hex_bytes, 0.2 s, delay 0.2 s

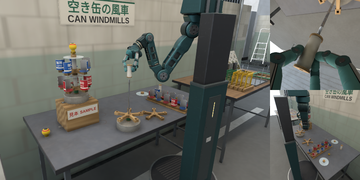R -12 260 1159, -10 75 -65, 99 5 -9, 16, tips 0 -34 158, 7 4 151, -6 3 150. Base. Camera 643, 1 32 95, 100 -2 0

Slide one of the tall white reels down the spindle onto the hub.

84480184F814802815FD2800800800800800800800800800800800800
